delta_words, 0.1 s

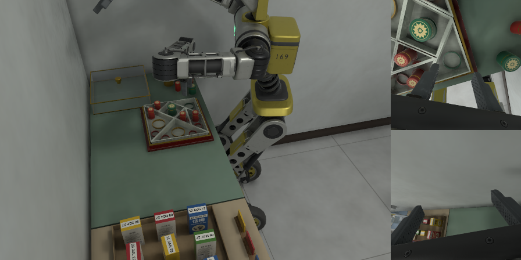R -317 449 1084, -56 50 -66, -47 47 75, 110. L -39 851 1175, 0 100 -1, 33 1 94, 54. Base. Camera 1720, 0 68 73, 100 0 0

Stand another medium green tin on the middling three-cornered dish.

R right 0 L right 9 down 2 away 50 tipaway 0 B500500500
